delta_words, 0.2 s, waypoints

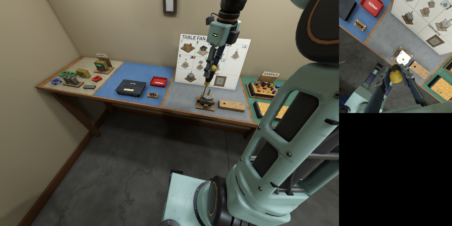R 184 287 476, -2 100 1, 76 1 65, 31. Base. Camera 522, 0 78 63, 100 0 0

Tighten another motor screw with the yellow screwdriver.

R down 2 cw 11 close 31 B500500500
